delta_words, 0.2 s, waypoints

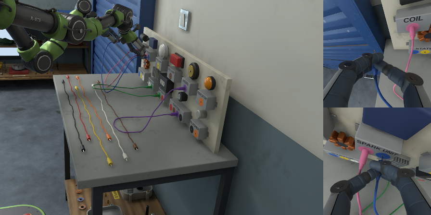R -60 404 1570, 61 78 15, 59 -33 -74, 0, tips 0 -3 141, 12 -4 143, -12 13 147. L -203 376 1722, 57 57 59, 44 40 -80, 0, tips 0 3 141, 12 2 145, -12 -14 148. Base. Camera 580, 4 39 92, 100 -9 0

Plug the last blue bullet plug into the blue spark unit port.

R right 3 away 1 tipaway 0t500525482i500480486m500469483 L right 0t500490495i500508496m500517493 B500500500
